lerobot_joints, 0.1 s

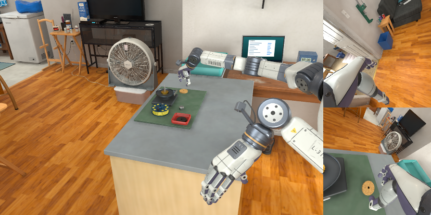R joints -19 78 34 47 49 -64 40, 288 -916 70, 0 0 -100, 10 -100 0, 41, tips 15 8 119, 15 84 117, 6 43 75, -10 40 66, -21 39 60. L joints 83 20 -63 92 49 -98 58, 623 48 219, 0 0 -100, -100 0 0, 96, tips 15 12 123, 21 -106 124, 4 -106 125, -13 -107 122, -28 -104 102. Torso joints 614. Base. Camera 940 478 729, -30 -83 -47, -93 36 -4
{"right_j1.pos": -18.5, "right_j2.pos": 78.3, "right_j3.pos": 34.1, "right_j4.pos": 46.8, "right_j5.pos": 48.7, "right_j6.pos": -63.6, "right_j7.pos": 40.2, "right_grip.pos": 43, "right_thumb_x.pos": 15.2, "right_thumb_y.pos": 7.8, "right_thumb_z.pos": 118.7, "right_index_x.pos": 14.9, "right_index_y.pos": 84.3, "right_index_z.pos": 117.0, "right_middle_x.pos": 6.0, "right_middle_y.pos": 43.4, "right_middle_z.pos": 74.7, "right_ring_x.pos": -9.8, "right_ring_y.pos": 40.3, "right_ring_z.pos": 66.2, "right_little_x.pos": -21.2, "right_little_y.pos": 38.9, "right_little_z.pos": 59.8, "left_j1.pos": 82.5, "left_j2.pos": 20.3, "left_j3.pos": -62.5, "left_j4.pos": 92.0, "left_j5.pos": 48.8, "left_j6.pos": -97.9, "left_j7.pos": 58.4, "left_grip.pos": 100, "left_thumb_x.pos": 15.1, "left_thumb_y.pos": 12.0, "left_thumb_z.pos": 123.1, "left_index_x.pos": 21.1, "left_index_y.pos": -105.7, "left_index_z.pos": 124.2, "left_middle_x.pos": 4.0, "left_middle_y.pos": -106.2, "left_middle_z.pos": 125.3, "left_ring_x.pos": -12.5, "left_ring_y.pos": -106.9, "left_ring_z.pos": 121.5, "left_little_x.pos": -28.1, "left_little_y.pos": -104.4, "left_little_z.pos": 102.2, "t1.pos": 613.9, "forward.pos": 0.0, "left.pos": 0.0, "turn_left.pos": 0.0}

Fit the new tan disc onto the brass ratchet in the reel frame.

{"right_j1.pos": -17.3, "right_j2.pos": 77.7, "right_j3.pos": 30.9, "right_j4.pos": 46.2, "right_j5.pos": 49.3, "right_j6.pos": -61.7, "right_j7.pos": 41.0, "right_grip.pos": 41, "right_thumb_x.pos": 15.1, "right_thumb_y.pos": 8.6, "right_thumb_z.pos": 116.4, "right_index_x.pos": 14.9, "right_index_y.pos": 83.9, "right_index_z.pos": 116.9, "right_middle_x.pos": 6.0, "right_middle_y.pos": 43.3, "right_middle_z.pos": 74.6, "right_ring_x.pos": -9.8, "right_ring_y.pos": 40.5, "right_ring_z.pos": 66.1, "right_little_x.pos": -21.0, "right_little_y.pos": 38.8, "right_little_z.pos": 59.8, "left_j1.pos": 82.5, "left_j2.pos": 20.3, "left_j3.pos": -62.5, "left_j4.pos": 92.0, "left_j5.pos": 48.8, "left_j6.pos": -97.9, "left_j7.pos": 58.4, "left_grip.pos": 100, "left_thumb_x.pos": 15.1, "left_thumb_y.pos": 12.0, "left_thumb_z.pos": 123.1, "left_index_x.pos": 21.1, "left_index_y.pos": -105.7, "left_index_z.pos": 124.2, "left_middle_x.pos": 4.0, "left_middle_y.pos": -106.2, "left_middle_z.pos": 125.3, "left_ring_x.pos": -12.5, "left_ring_y.pos": -106.9, "left_ring_z.pos": 121.5, "left_little_x.pos": -28.1, "left_little_y.pos": -104.4, "left_little_z.pos": 102.2, "t1.pos": 613.9, "forward.pos": 0.1, "left.pos": -0.1, "turn_left.pos": 0.0}
